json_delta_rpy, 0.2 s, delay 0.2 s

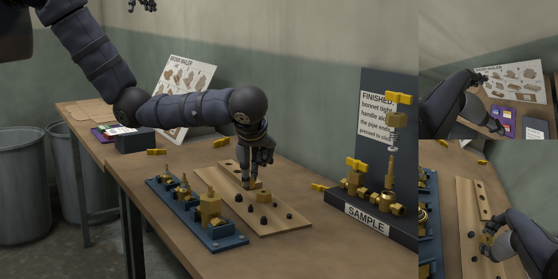R 215 -627 68, 1 2 -100, 97 25 1, 21, tips 16 28 124, 24 64 125, 6 64 125, -10 42 56, -22 41 51. L 582 -94 427, 0 0 -100, -100 0 0, 96, tips 15 12 123, 21 -106 124, 4 -106 125, -13 -107 122, -28 -104 102. Base. Camera -624 -1000 448, 83 47 -30, 48 -88 -3

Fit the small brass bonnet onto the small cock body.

{"right": {"position": {"x": 0.6, "y": 18.1, "z": 2.1}, "rotation": {"roll": 0.7, "pitch": -0.2, "yaw": 12.9}, "grip": 0.06, "thumb": {"thumb_x": -0.2, "thumb_y": 3.7, "thumb_z": -1.0}, "index": {"index_x": 0.0, "index_y": -1.0, "index_z": 0.0}, "middle": {"middle_x": 0.0, "middle_y": -1.0, "middle_z": 0.0}}}
